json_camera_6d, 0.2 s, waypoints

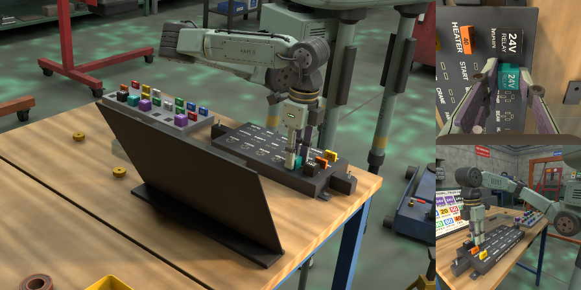R 175 30 1181, -6 88 46, -62 33 -71, 27. Base. Camera 1487, 5 -88 -47
{"arm": {"position": [0.175, 0.030, 1.181], "rotation": [0.779, 0.329, -0.534, -0.625, 0.331, -0.707], "gripper": 0.027}, "base": [0.000, 0.000, 0.000]}

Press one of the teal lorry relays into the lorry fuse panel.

{"arm": {"position": [0.176, 0.029, 1.179], "rotation": [0.779, 0.329, -0.534, -0.625, 0.332, -0.707], "gripper": 0.039}, "base": [0.000, 0.000, 0.000]}
